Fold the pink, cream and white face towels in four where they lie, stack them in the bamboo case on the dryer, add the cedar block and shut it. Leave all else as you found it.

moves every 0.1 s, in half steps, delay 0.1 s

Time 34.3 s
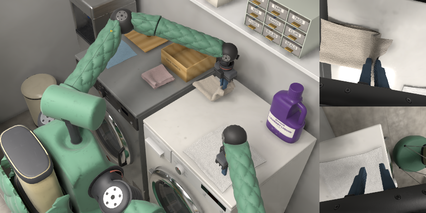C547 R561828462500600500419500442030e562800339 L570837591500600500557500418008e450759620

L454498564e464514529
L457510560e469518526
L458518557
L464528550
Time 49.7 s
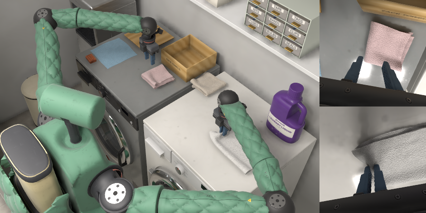C547 R566847525500600500559500419008e589794402 L480830632500600500557500418044e354772643

R530448455e490484457
R537456446
R543468440
R544478436
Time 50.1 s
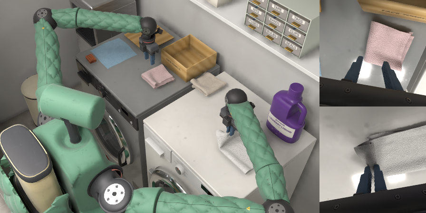C547 R572837516500600500559500419008e587790392 L480830632500600500557500418044e354772643

R545490432
R545500432e483514443
R544510436
R539518445
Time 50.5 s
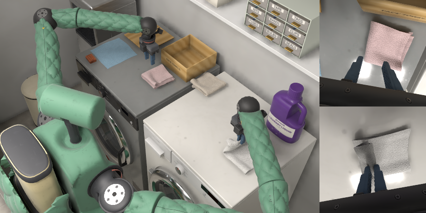C547 R582837503500600500559500419008e583793378 L480830632500600500557500418044e354772643

R533528453
R526536460
R517542472
R512542481500500500518
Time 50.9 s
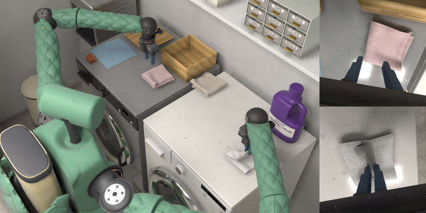C547 R589843494500600500559500419008e580798369 L480830632500600500557500418044e354772643

R509524484
R511506483500500500532
R512494481e496496493
R509494482
